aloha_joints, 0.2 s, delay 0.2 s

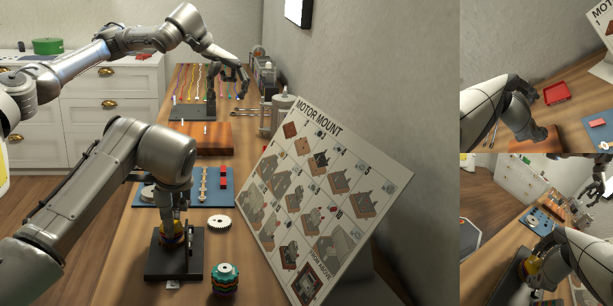R joints 67 46 -43 110 103 -78 -25, 572 -47 67, -1 2 -100, -16 99 2, 43, tips 14 21 134, 26 79 135, 7 80 135, -11 43 71. L joints 76 90 -55 118 73 -83 67, 623 418 205, 2 0 -100, -94 -33 -2, 63, tips 12 -11 134, 26 -90 135, 7 -91 135, -11 -43 71. Torso joints 541. Base. Camera 774 -746 536, -11 91 -40, 99 13 2
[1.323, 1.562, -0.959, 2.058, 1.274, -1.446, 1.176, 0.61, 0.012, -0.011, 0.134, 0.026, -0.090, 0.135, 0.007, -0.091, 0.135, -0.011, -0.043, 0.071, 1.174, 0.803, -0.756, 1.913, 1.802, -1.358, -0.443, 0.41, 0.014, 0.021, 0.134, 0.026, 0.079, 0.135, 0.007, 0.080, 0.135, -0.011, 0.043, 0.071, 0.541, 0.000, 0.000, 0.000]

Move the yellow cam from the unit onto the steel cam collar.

[1.322, 1.563, -0.959, 2.059, 1.274, -1.445, 1.176, 0.61, 0.012, -0.011, 0.134, 0.026, -0.090, 0.135, 0.007, -0.091, 0.135, -0.011, -0.044, 0.071, 1.187, 0.803, -0.749, 1.909, 1.812, -1.366, -0.437, 0.25, 0.014, 0.033, 0.132, 0.026, 0.073, 0.134, 0.007, 0.074, 0.133, -0.011, 0.044, 0.066, 0.541, 0.000, 0.000, 0.000]
